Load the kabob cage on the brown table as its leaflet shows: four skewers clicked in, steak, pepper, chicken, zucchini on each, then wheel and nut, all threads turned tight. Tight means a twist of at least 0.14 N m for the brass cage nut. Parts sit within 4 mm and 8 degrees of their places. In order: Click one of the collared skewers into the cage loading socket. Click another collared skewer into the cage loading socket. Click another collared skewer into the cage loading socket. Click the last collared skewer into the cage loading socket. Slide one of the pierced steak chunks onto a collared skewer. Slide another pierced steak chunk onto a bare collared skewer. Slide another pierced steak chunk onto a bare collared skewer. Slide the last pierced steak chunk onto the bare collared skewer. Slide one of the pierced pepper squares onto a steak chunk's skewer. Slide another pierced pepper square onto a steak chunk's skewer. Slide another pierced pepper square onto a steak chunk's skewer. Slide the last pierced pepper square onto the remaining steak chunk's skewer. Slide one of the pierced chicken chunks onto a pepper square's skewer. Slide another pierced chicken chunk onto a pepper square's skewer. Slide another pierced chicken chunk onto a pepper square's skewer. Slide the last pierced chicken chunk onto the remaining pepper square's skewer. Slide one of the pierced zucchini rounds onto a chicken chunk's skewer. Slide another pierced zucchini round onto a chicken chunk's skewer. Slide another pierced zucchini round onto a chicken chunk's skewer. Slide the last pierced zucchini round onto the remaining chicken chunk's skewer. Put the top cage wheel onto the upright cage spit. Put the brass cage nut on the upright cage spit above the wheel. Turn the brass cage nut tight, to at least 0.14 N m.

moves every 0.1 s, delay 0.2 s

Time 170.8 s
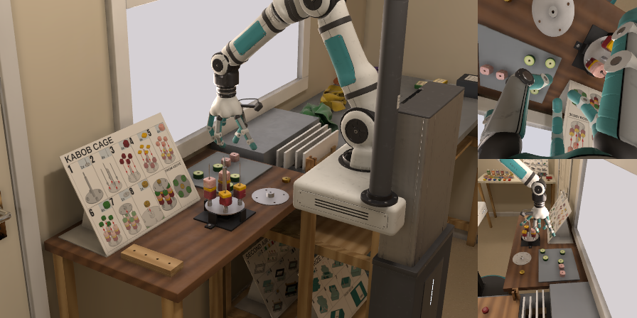C523 R494712782501600500407501464037t500474646i611464631m516521646r485521646l387463629e556591729

R504506533501518501500
R503507533500518501500
R502507533500518500500
R500508534501517500500
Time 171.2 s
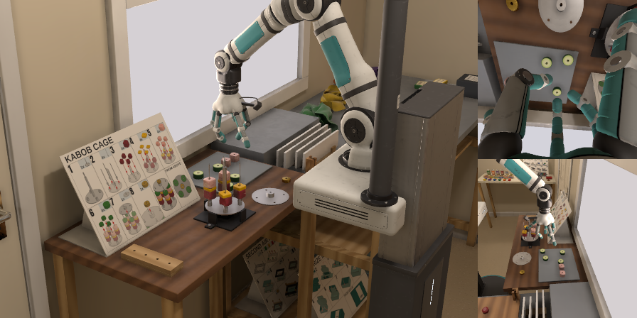C523 R496715796501600500400501491037t500474646i611464631m516521646r485521646l387463629e553595737

R499510534501517500500
R498512533501518501500
R497514534501518501500
R496516534500517500500
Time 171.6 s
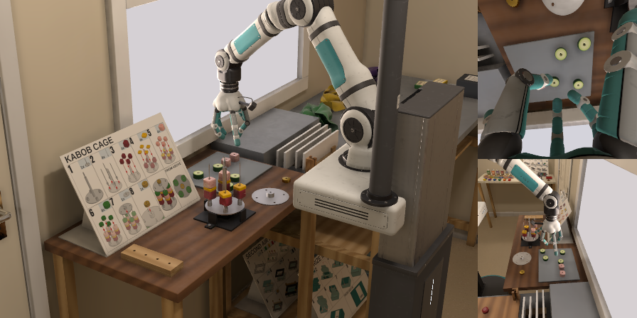C523 R495720812501600500402501518037t500474646i611464631m516521646r485521646l387463629e550603747

R496523533500517500500
R495528529501515501500
R497526519501510501500
R499520509501505501500
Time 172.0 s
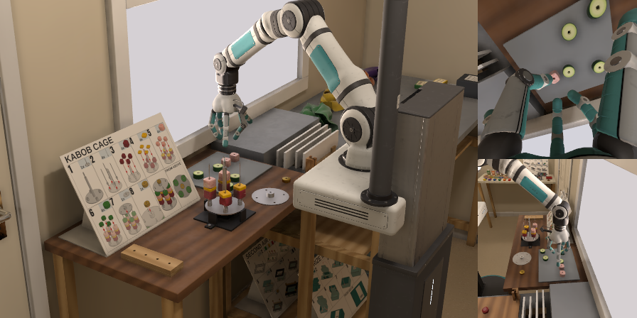C523 R493729826501600499410501543037t500474646i611464631m516521646r485521646l387463629e545616758

R500511502501502500500
hold
R500499499
hold
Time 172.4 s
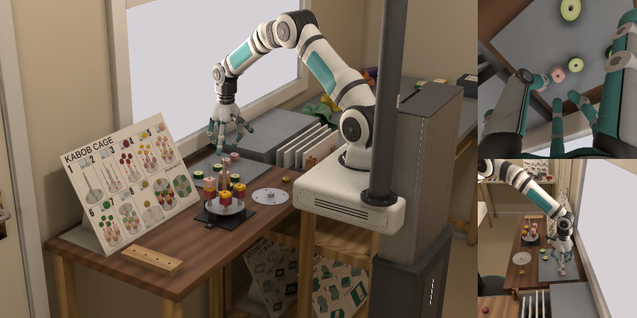C523 R492736830500600500413501549037t500474646i611464631m516521646r485521646l387463629e544620761

hold
hold
hold
R500499499
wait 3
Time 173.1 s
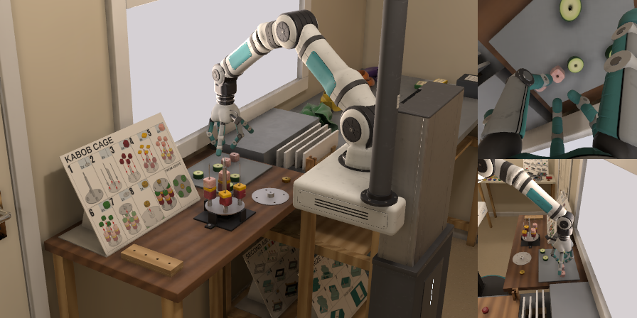C523 R492736830500600500413500549037t500474646i611464631m516521646r485521646l387463629e543620761

R501509499t500496500m502503500r498503500
R501520499
R501525499
R501524499
R501520499
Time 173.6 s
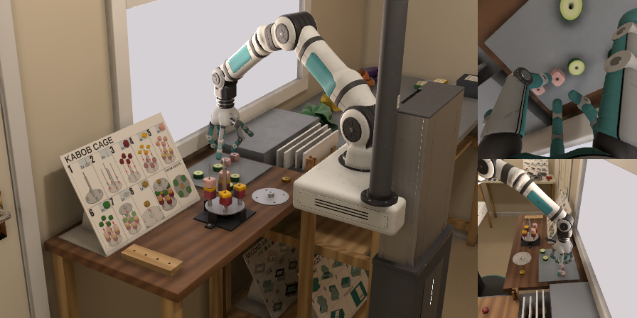C523 R492742830501600500413501549042t500471647i611464631m517524646r483523646l387463629e542624762

R501516499
R501508500
hold
hold
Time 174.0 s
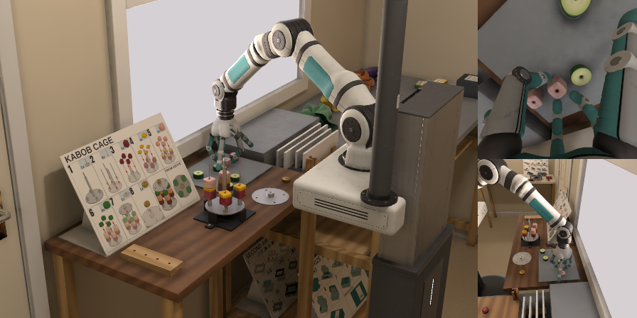C523 R492751830501600500413501549044t500470647i611464631m518524646r483524646l387463629e541628764

R501499499
Rt500502500i502500498r501499500
Rt500505500m498497500r503496500
hold
Rt500505500i502499498r503496500
